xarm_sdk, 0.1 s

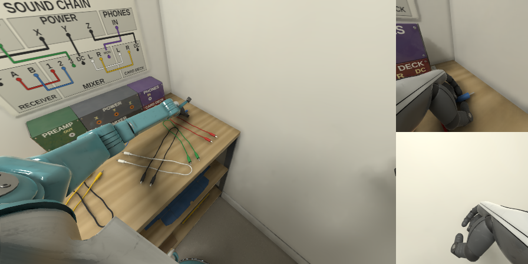R 524 -276 241, 67 47 -58, 71 -63 31, 11, tips 18 29 106, 18 65 107, 6 44 74. L 708 413 -2, 54 -29 -79, -47 -88 0, 11, tips 17 -28 106, 17 -66 107, 7 -43 74. Base. Head 28 45. Camera 153 38 511, 62 33 -71, 47 -88 0
right.set_servo_cartesian([524.0, -275.6, 241.3, 151.9, -49.0, 70.5])
right.set_gripper_position(95)
right.move_thumb(17.5, 28.7, 106.0)
right.move_index(17.5, 65.4, 107.4)
right.move_middle(6.3, 43.5, 74.3)
left.set_servo_cartesian([707.9, 413.4, -2.5, 179.7, -38.1, -27.9])
left.set_gripper_position(99)
left.move_thumb(16.9, -28.4, 105.8)
left.move_index(17.4, -65.8, 107.4)
left.move_middle(6.6, -43.3, 74.0)
base.move(0.0, 0.0, 0.0)
head.move(28.1, 45.0)

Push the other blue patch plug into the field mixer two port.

right.set_servo_cartesian([524.2, -275.5, 241.1, 151.9, -49.0, 70.5])
right.set_gripper_position(101)
right.move_thumb(17.5, 28.5, 106.1)
right.move_index(17.5, 65.5, 107.3)
right.move_middle(6.2, 43.4, 74.7)
left.set_servo_cartesian([708.4, 413.2, -4.2, 179.8, -38.0, -27.9])
left.set_gripper_position(105)
left.move_thumb(16.8, -28.2, 105.8)
left.move_index(17.0, -66.6, 108.2)
left.move_middle(6.5, -43.3, 73.7)
base.move(0.1, 0.0, 0.0)
head.move(28.0, 45.0)
